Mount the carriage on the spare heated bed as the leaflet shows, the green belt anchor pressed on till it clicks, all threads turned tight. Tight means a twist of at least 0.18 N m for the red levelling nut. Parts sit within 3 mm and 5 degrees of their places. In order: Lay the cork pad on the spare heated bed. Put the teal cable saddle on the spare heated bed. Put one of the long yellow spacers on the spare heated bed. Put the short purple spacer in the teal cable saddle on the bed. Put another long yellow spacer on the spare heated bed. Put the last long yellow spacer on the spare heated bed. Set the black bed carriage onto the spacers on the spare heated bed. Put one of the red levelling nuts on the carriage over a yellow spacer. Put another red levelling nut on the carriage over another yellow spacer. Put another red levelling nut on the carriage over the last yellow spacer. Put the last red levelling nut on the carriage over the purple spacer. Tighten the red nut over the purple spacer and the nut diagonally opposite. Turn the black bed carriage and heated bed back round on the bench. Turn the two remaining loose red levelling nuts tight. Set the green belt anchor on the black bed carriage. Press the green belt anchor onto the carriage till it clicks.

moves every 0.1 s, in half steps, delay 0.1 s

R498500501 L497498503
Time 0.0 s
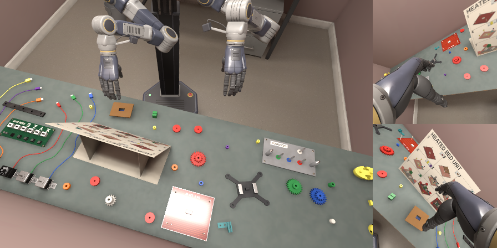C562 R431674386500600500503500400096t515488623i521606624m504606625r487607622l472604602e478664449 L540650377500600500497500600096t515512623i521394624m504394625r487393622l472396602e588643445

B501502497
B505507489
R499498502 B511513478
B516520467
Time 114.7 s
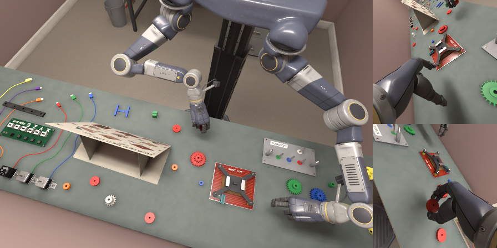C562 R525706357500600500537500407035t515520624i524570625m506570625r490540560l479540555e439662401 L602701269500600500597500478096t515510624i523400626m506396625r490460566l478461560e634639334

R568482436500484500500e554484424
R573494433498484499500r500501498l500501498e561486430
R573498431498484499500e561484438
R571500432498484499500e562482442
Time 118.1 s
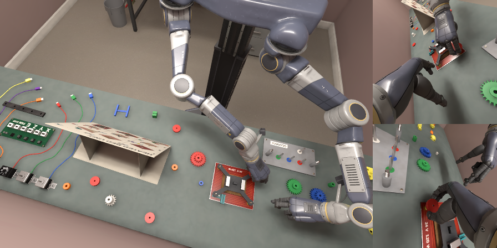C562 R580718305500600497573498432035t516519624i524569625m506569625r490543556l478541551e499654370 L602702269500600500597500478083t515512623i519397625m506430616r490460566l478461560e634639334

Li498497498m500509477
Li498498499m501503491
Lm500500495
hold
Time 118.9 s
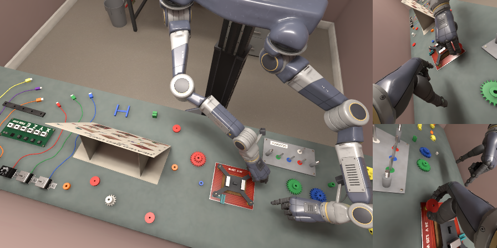C562 R580718305500600497573498432035t516519625i524569626m506569625r490543556l478541551e499654370 L602702269500600500597500478071t516512623i515395624m506456575r490460566l478461560e634639334

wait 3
Rt500512498i499494499m500495499
Rt500503500i500499500m500499500
R499498502t500499500i500501500m500501500
Rt500498500i500502500m500502500
Rt500497500i500503500m500503500
Rt500496500i500507500m500506500r500500501l500500501
Rt499493500i500509500m500509500r500498504
Rt499497500r500499503l501498505
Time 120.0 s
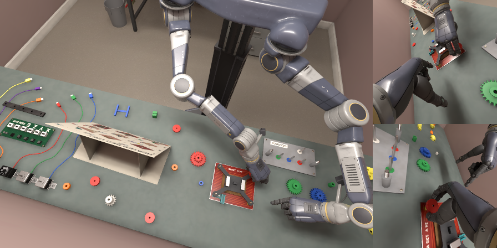C562 R580718305500600497573498432044t516515625i524574626m506574625r490543556l478541551e499654370 L602702269500600500597500478072t516512623i515394624m506456575r490460566l478461560e634639334

Rr500498506l500499503
Rt500501500l501498504
Rt500501500r500500504l501498503
R499496504r500500502l501499503
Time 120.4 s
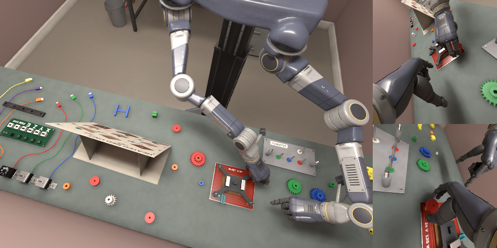C562 R580718305500600497573498432054t515512625i524581626m506581625r490540563l478540556e499654370 L602702269500600500597500478072t516512623i515394624m506456575r490460566l478461560e634639335

R499492504r500500502
R497478503r500500502
R496462507l500501501
R490446514
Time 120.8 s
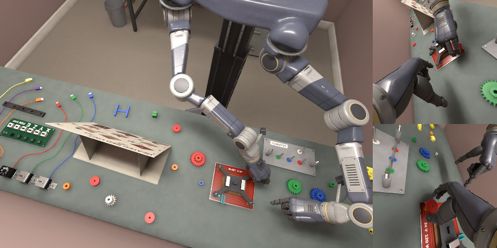C562 R580716305501600497573498432054t515512625i524581626m506581625r490540565l479538559e498653370 L602702269500600500597500478072t516512623i515394624m506456575r490460566l478461560e634639335

R480442528e458476488
R459452549502500501500
R444468567
R438480574502500501500
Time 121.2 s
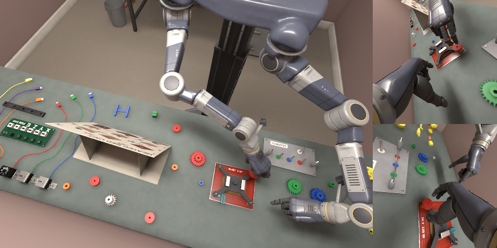C562 R576705310500600497573498432054t515512625i524581626m506581625r490541566l479539559e487649368 L602702269500600500597500478072t516512623i515394624m506456575r490460566l478461560e634639335

R440490575504500501500e424512520
R445496570e434508521
R452496559e444508522
R461496549504500501500e457506519
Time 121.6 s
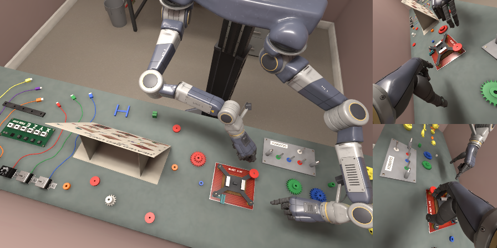C562 R562702326500600498573499431054t515512625i524581626m506581625r490541566l479539559e469652373 L602701269500600500597500478072t516512623i515394624m506456575r490460566l478461560e634639335

R473498538
R486498519
hold
R499500502
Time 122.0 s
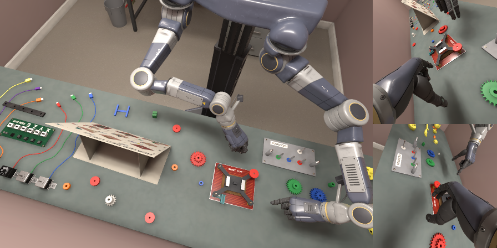C562 R556701333500600500573500431054t515512625i524581626m506581625r490541566l479539559e462653376 L602702269500600500597500478072t516512623i515394624m506456575r490460566l478461560e634639334

hold
hold
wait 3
L497498503
L487498503501500498500
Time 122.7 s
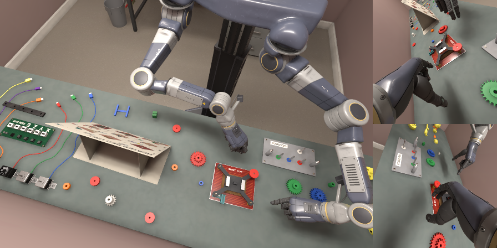C562 R556702333500600500573500431054t515512625i524581626m506581625r490541566l479539559e462653376 L602702269500600500597500478072t516512623i515394624m506456575r490460566l478461560e634639334

L473496501504498495500
L455496498505496491500
L437494497506496487500e473508478
L419492498508494486500e464508471
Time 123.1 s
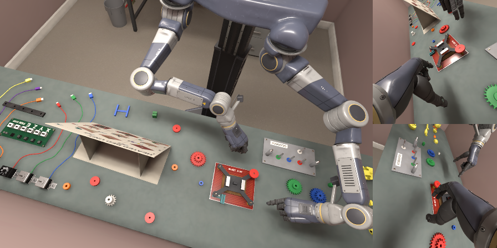C562 R556702333500600500573500431054t515512625i524581626m506581625r490541566l479539559e462653376 L596701269503600503598497479072t516512623i515394624m506456575r490460566l478461560e632639333

L406492501507492483500e460510472
L393488504503490482500e455510469
L380484506500488484500e449508467
L370478512498484483500e445506468
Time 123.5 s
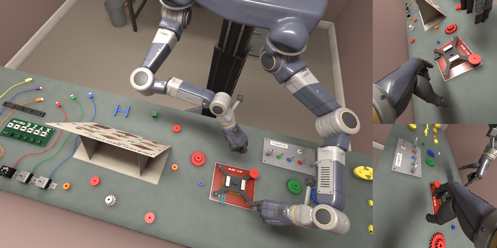C562 R556702333500600500573500431054t515512625i524581626m506581625r490541566l479539559e462653376 L577700268516598508598486484072t516512623i515394624m506456575r490460566l478461560e624641327

L362474518495482486500e440506469
L356470524493480490500e435510472
L355466530489478495500e434512476
L357462537487476501500e435512480
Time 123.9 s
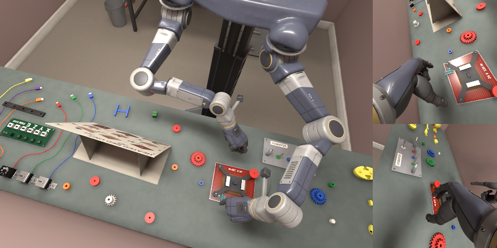C562 R556702333500600500573500431054t515512625i524581626m506581625r490541566l479539559e462653376 L547695271525596508597475498072t516512623i515394624m506456575r490460566l478461560e611642320

L361458544488476507500e436512484
L365454552489478511500e437508487
L375452555490478514500e439506489
L389452556491480516500e443512495
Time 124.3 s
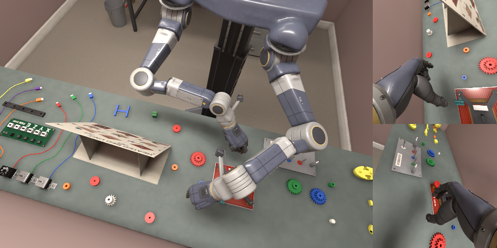C562 R556702333500600500573500431054t515512625i524581626m506581625r490541566l479539559e462653376 L516686280521598503596479516072t516512623i515394624m506456575r490460566l478461560e597644316

L402454556495482519500
L417458552497486520500
L436464544497490518500
L453470535498492514500
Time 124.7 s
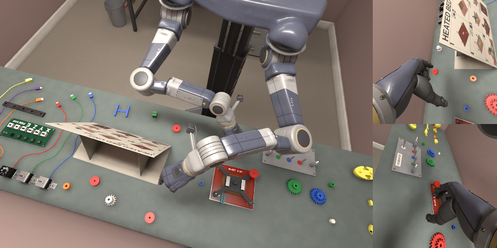C562 R556702333500600500573500431054t515512625i524581626m506581625r490541566l479539559e463653376 L493676291507600500595493530072t516512623i515394624m506456575r490460566l478461560e586646315

L468480524500494508500
L484490514501496504500
L496496507
hold
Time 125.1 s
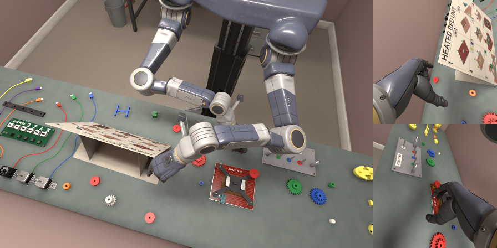C562 R556702333500600500573500431054t515512625i524581626m506581625r490541566l479539559e463653376 L485671296500600500594500535072t516512623i515394624m506456575r490460566l478461560e583646315

hold
hold
hold
hold
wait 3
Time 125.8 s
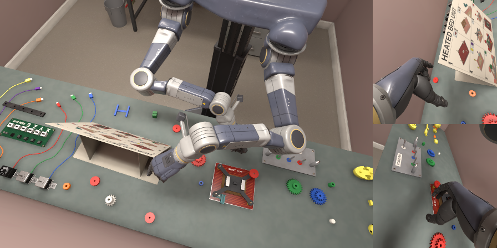C562 R556702333500600500573500431054t515512625i524581626m506581625r490541566l479539559e463653376 L485671296500600500594500535072t516512623i515394624m506456575r490460566l478461560e583646315

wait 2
R475498514500508500500t500498500i500503500m500503500 L509510484494504498500t499494502i500502501
R449498525500516500500t500496500i500505500m500504500 L518522464488508497500t500483502i500510502
R430500537500524500500m500504500e441514542 L528532445483510495500t500483501i500511501
R415500545500530500500e433516554 L533540434479510494500i500513500
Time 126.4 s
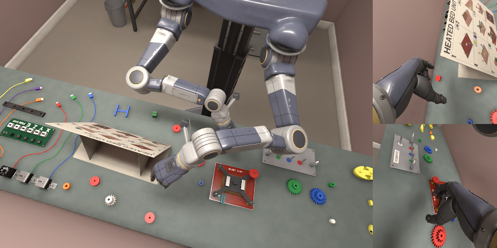C562 R549701336500600500567500425059t515510625i524584626m506584625r490541566l479539559e458655379 L488675290502600495595500531057t515501625i515402625m506456574r490460566l478461560e584647315

R406498549500534500500e430520566 L535546427479512494500i500511500
R403500550500536500500e434520573 L530550423477514494500t500497500i500506500
R401500551500536500500e436516580 L501556430476514496500i500503500
R399500551501536502500 L467560441476512496500
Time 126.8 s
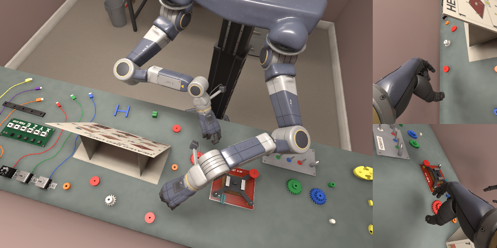C562 R528701346501600499545499411062t515509625i524585626m506585625r490541566l479539559e443659393 L495686272505597478598500522043t515493624i515414625m506456574r490460566l478461560e589650316

R399500551501536502500 L436556461476512496500
R401500549502534501500 L415550476474514497500
R408500547502532501500e459494595 L411554486474514497500
R420500542501528502500e466488586 L418560490476512497500
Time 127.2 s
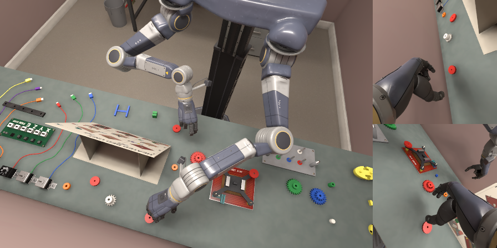C562 R504701358501600500517499401062t515509625i524585626m506585625r490541566l479539559e429662419 L478700262505591458599499511041t515492624i515414625m506456574r490460566l478461560e572652318

R435500534501524502500e478490573 L440566494477512500500
R452500524502518501500e484492556 L461570498481510501500
R475500514 L481564501487506501500
R495500505499502502500 L493550504493504502500
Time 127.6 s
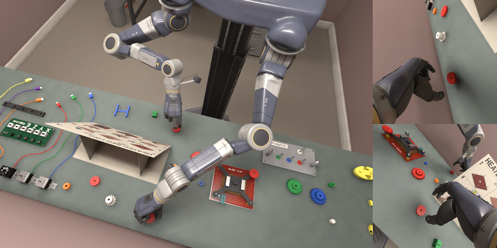C562 R493701363501600500504500400062t515509625i524585626m506585625r490541566l479539559e426660431 L468713260503585447600499504041t515492624i515414625m506456574r490460566l478461560e562655321

L501526504
hold
hold
hold
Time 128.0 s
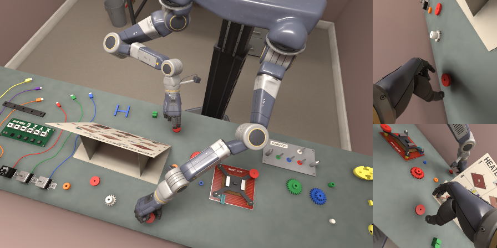C562 R493702363500600500503500400062t515509625i524585626m506585625r490541566l479539559e425660432 L468718261501584445600500503041t515492624i515414625m506456574r490460566l478461560e561658323

L501498502
hold
hold
R502498499
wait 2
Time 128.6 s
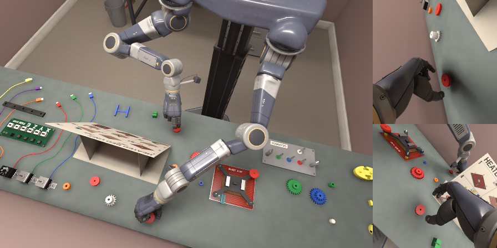C562 R493701363500600500503500400062t515509625i524585626m506585625r490541566l479539559e425660431 L468718261501584445600500503041t515492624i515414625m506456574r490460566l478461560e560658323

hold
R503500503 L501512502t500496500i500506500
L503526505
L503528505t500496500i500505500
L503524505t500497500i500505500
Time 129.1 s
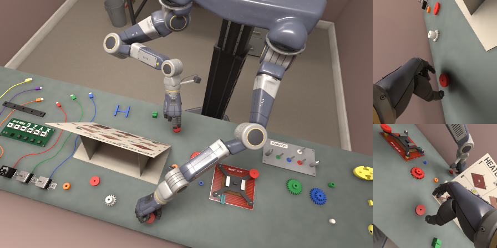C562 R493702363500600500503500400062t515509625i524585626m506585625r490541566l479539559e426660431 L468722261502584445600500503035t516488624i515420625m506456574r490460566l478461560e559660325

L503518503t500497500i500505500
L501512502t500497500i500505500
L501506502t500496500i500505500
Lt500496500i500504500
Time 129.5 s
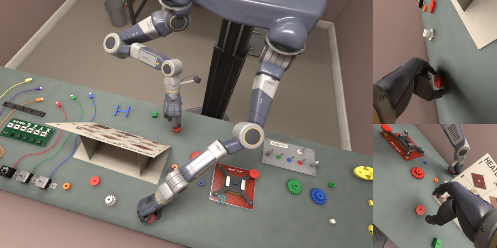C562 R493702363500600500503500400062t515509625i524585626m506585625r490541566l479539559e426660431 L468726261502584445600500503030t515485624i515424625m506456574r490460566l478461560e558661326

Lt500496500i500504500
Lt500496500i500504500
Lt500499500i500501500
L501496502t500493499i500507499m500500499r500500499l501500499
L503480503t501486498i501513497m500500497r500500497l501500497
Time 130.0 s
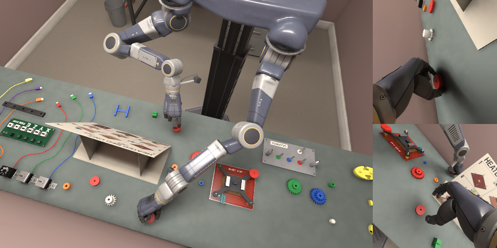C562 R493702363500600500503500400062t515509625i524585626m506585625r490541566l479539559e426660431 L468726261502584445600500503024t515482624i515428626m506456574r490460566l479461559e558661326

L503458503t501483497i502517496
L506436502500502500500t501489498i502511497m500500497r500500497l501500497e520474479
L512422503500504500500t500494499i500506499m500500497r500500497
L535422508500506500500i500506499m500500497r500500497l500500498
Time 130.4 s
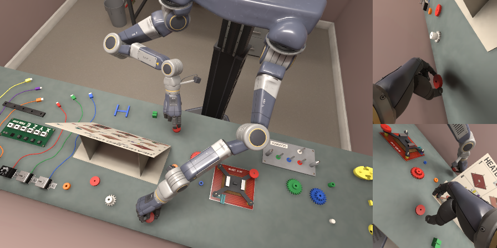C562 R493701363500600500504500400062t515509625i524585626m506585625r490541566l479539559e426660431 L469713261501584445600500501023t515481624i516429625m506456570r490460562l479460556e563657322

L561432511500506500500t500493499i500507499m500500497r500500497l500500498
L586458511500508500500t500491498i501510498m500500497r500500497l500500498
L600484513501508498500t501489498i502511497m501500497l500499498
L604498514502508499500t501487498i502513497m501500497r500499498l500499498e599518511
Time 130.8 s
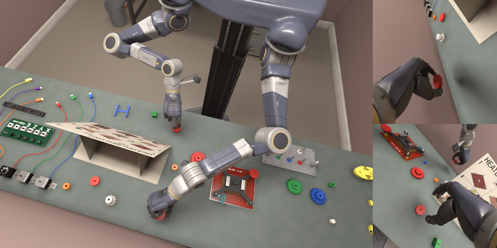C562 R493702363500600500503500400062t515509625i524585626m506585625r490541566l479539559e426660432 L483704263498583445600500496023t515481624i515429625m506456566r490460559l479460553e578657319

L603500516502508501500t501485498i502514497e599516519
L603502516500510500500t501484497i501515496m500499498l500499499e594516526
L604500514500510500500r499499499l500499499
L604500514502508499500i502516496
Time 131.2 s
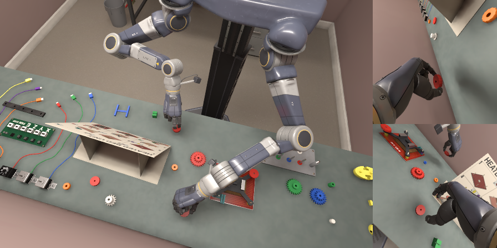C562 R493702363500600500503500400062t515509625i524585626m506585625r490541566l479539559e426660431 L508704267494583445599500489023t515481624i515429625m507455563r490459557l478459551e605662326

L604500514502508499500r500498499
L604502514500508500500
L603502516500508500500e569506552
L603500516501508498500e563500551
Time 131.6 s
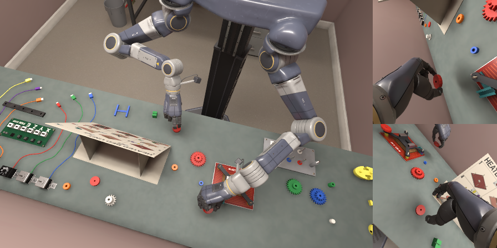C562 R493701363500600500504500400062t515509625i524585626m506585625r490541566l479539559e426660431 L531704270491583446599500483023t515481624i515429625m507455563r490458556l478458551e622665337

L604500514501508498500e555502555
L602500514502508501500e547506555
L602500514502510501500e541504555
L602502514500508500500e536502551
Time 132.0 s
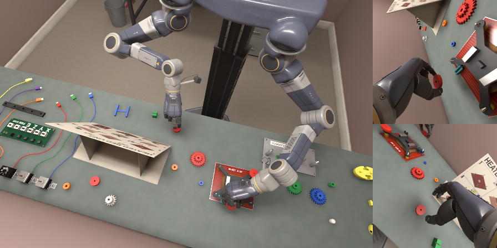C562 R493702363500600500503500400062t515509625i524585626m506585625r490541566l479539559e426660431 L553704273487584447597500476023t515481624i515429625m507455563r490458556l478458551e633666350

L598504513500508500500
L584518513501508498500
L566532510501506498500
L538542506t501487497i501513497r499499500
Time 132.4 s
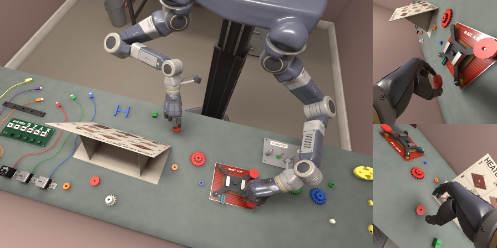C562 R493701363500600500503500400062t515509625i524585626m506585625r490541566l479539559e426660431 L570707275484583447596500471023t515481624i515429625m507455563r490458556l478458551e637667358

L513540504t501492499i501508499
L501524502t501494499i501506499
L499506502t500494499
hold
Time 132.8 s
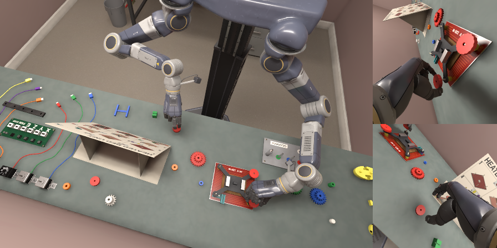C562 R493702363500600500503500400062t515509625i524585626m506585625r490541566l479539559e426660431 L574714275484584448596500471024t515481624i515429625m507455563r490457556l478458551e636670362

hold
L499502504
L496508505499500502500
L496512505
L499512504
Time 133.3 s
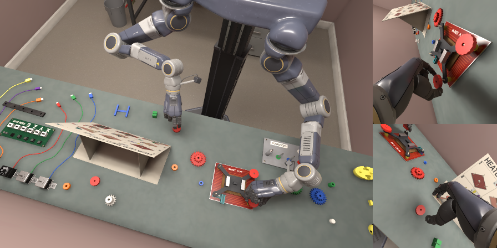C562 R493702363500600500503500400062t515509625i524585626m506585625r490541566l479539559e426660431 L573715276484584448596500471024t515481624i516429625m507455563r490457556l478458551e636671362

L499512502e501498498
L499512502
hold
L501500502
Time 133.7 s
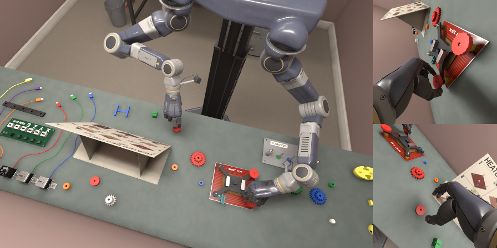C562 R493701363500600500503500400062t515509625i524585626m506585625r490541566l479539559e426660431 L573718276484584448596500471024t514481624i515429625m507455563r490457556l478458551e635672362

hold
hold
hold
L499498502
R499510502500508500500 Lt500497500i500503500
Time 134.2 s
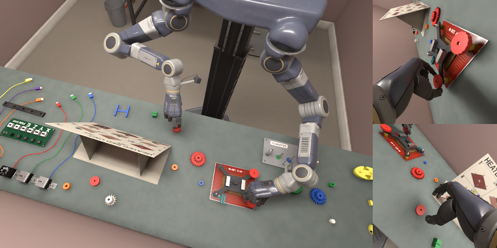C562 R493702363500600500503500400062t515509625i524585626m506585625r490541566l479539559e426660431 L573718276484584448596500471024t515481624i515429625m507455563r490457556l478458551e635672362

R498530501500520500500 L499496502t499500500i500499500
R499544502500530500500 Lt500501500i500499500
R499550502500534500500 L499494502t500503500i500497500
R501550502500526500500 L499488502t500504500i500497500
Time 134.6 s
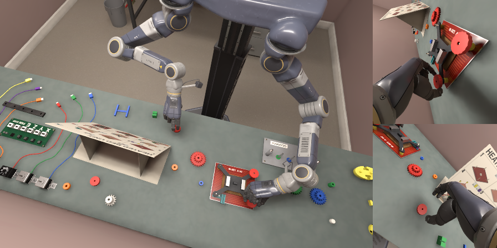C562 R493707363500600500490500401062t515509625i524585626m506585625r490541566l479539559e429666432 L573718276484584448596500471026t515482624i515427625m507455563r490457556l478458551e635672362

R499550502500514500500e513518504 L501476502t500505500i500494500m500501503r500501502l500501501
R499536502 L499466502502500499500t500503500i500494500m500500506r500502505l501503503
R499516502 L498462501512500495500m500501507r500501504l501502505
L498466499521500493500m499500506r501503504l500501503
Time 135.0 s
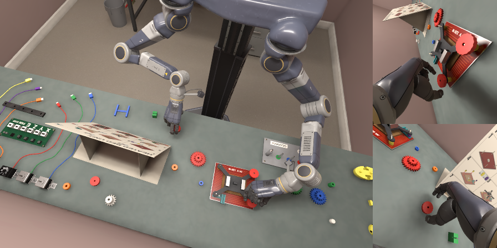C562 R493718363500600500477500403062t515509625i524585626m506585625r490541566l479539559e433671432 L573713276484584448596500471033t514487624i515421625m507456566r490458558l478460552e637670361

L499472498527500493500m499500505r500502504l500500502
L499478498531500492500l500500502
L499478498532500490500m500500502r500500502
L499478498530500490500r500500502l501500502e487452442
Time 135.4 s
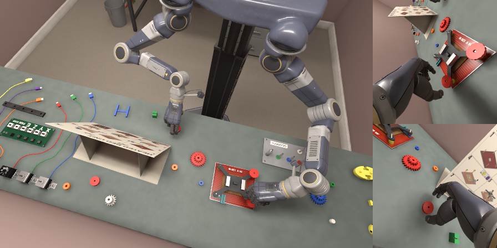C562 R493718363500600500477500403062t515509625i524585626m506585625r490541566l479539559e433671432 L573708276489593466596501471035t514487624i515419625m506456573r490461564l478461556e637661350

L499478498530500490500
L499478498532500490500r500499501l501500502
L497478497532500490500
L498484499523500492500l500500501
